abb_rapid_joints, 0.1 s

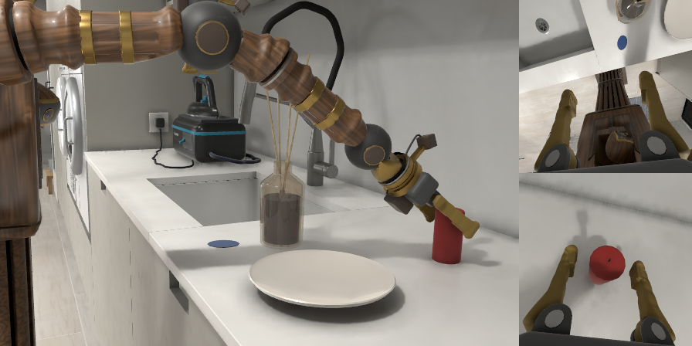R joints 101 12 4 47 12 -1 -20, 773 -352 72, 78 -8 -62, -11 -99 0, 85. L joints 151 -11 42 78 -13 -73 46, 428 -47 324, 0 0 -100, 0 -100 0, 100. Torso joints 472. Camera 124 -994 303, 41 90 -18, 91 -41 1
T_ROB_R: MoveAbsJ [100.9,11.8,4.0,47.5,12.2,-1.0,-19.8], vmax, fine, tool0;
T_ROB_R: g_MoveTo 85.0;
T_ROB_L: MoveAbsJ [150.6,-11.0,42.2,77.7,-13.3,-73.1,45.8], vmax, fine, tool0;
T_ROB_L: g_MoveTo 100.0;
Set_torso [472.0];

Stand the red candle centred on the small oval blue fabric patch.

T_ROB_R: MoveAbsJ [97.8,12.2,5.4,44.0,11.9,-0.9,-20.5], vmax, fine, tool0;
T_ROB_L: MoveAbsJ [150.6,-11.0,42.2,77.6,-13.3,-73.2,45.8], vmax, fine, tool0;
